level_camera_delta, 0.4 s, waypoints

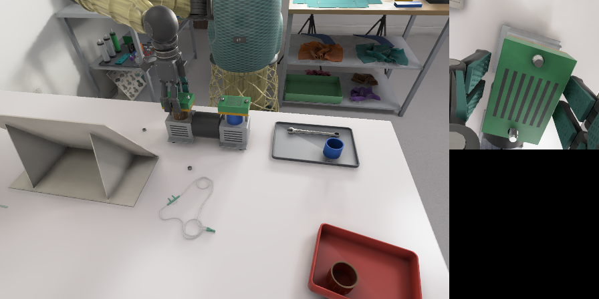R -176 459 686, 0 100 -1, 22 1 98, 78. Base. Camera 603, -4 71 71, 100 5 0

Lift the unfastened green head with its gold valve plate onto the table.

R500501501500500500470 B500500500
